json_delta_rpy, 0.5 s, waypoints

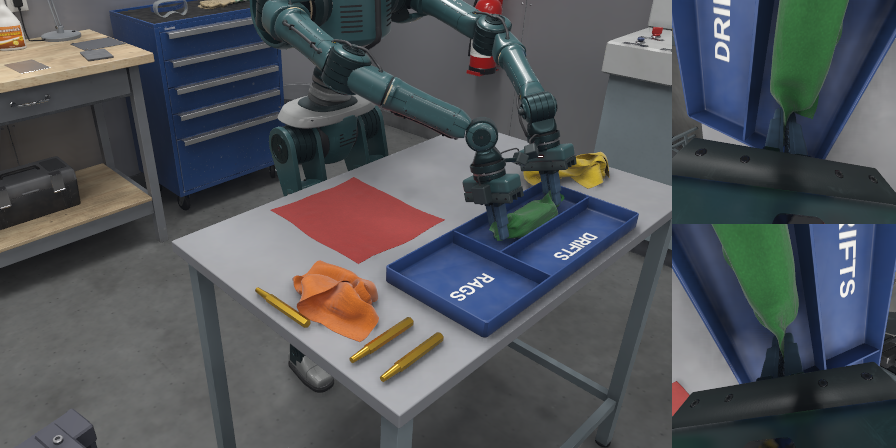R 666 -146 24, 33 2 -94, 94 0 33, 4. L 663 58 28, 34 0 -94, -94 -1 -34, 4. Base. Camera 1262 -1114 665, -66 57 -49, 66 75 -2

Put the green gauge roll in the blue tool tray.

{"right": {"position": {"x": -1.4, "y": -0.1, "z": 3.9}, "rotation": {"roll": -0.4, "pitch": 0.3, "yaw": 0.0}, "grip": 0.21}, "left": {"position": {"x": -0.7, "y": -0.8, "z": 3.4}, "rotation": {"roll": -0.4, "pitch": 0.4, "yaw": 0.0}, "grip": 0.21}, "base": {"forward": -0.2, "left": 0.0, "turn_left": 0.0}}
